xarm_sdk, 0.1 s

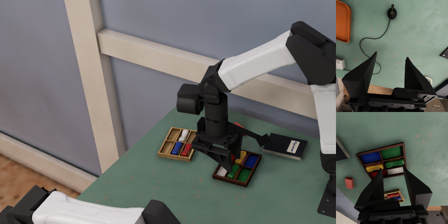R 327 -256 40, 1 0 -100, 1 100 0, 53. L 398 296 114, -5 0 -100, -3 100 0, 75. Camera -78 725 1002, 41 -69 -60, -89 -45 -9
right.set_servo_cartesian([327.1, -255.9, 40.3, -179.8, 0.4, 179.6])
right.set_gripper_position(596)
left.set_servo_cartesian([398.3, 295.9, 113.6, -179.9, -2.9, -178.5])
left.set_gripper_position(850)

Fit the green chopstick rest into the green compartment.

right.set_servo_cartesian([326.5, -251.8, 36.5, -179.8, 0.4, 179.6])
